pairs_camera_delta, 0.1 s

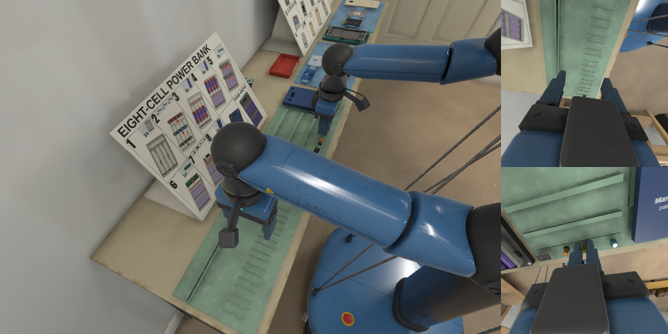R 221 -115 823, 7 61 79, 46 -72 52, 12. L 0 113 542, 7 61 79, 90 30 -31, 69. Base. Camera 626, -7 -61 -79

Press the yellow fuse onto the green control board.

R: position x=-9 y=-7 z=-14 grip=-12 | L: position x=+0 y=+0 z=+0 | base forward=+0 left=+0 turn_left=+0.0
